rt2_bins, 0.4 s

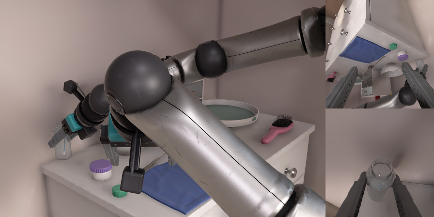R 646 -360 67, 57 -53 -62, -68 -74 1, 43. L 435 10 180, -2 -71 -70, 100 -4 1, 80. Camera 439 540 427, -6 -95 -30, -100 7 0

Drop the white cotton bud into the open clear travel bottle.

0 132 123 115 128 128 128 151 128 128 128 128 128 128 1
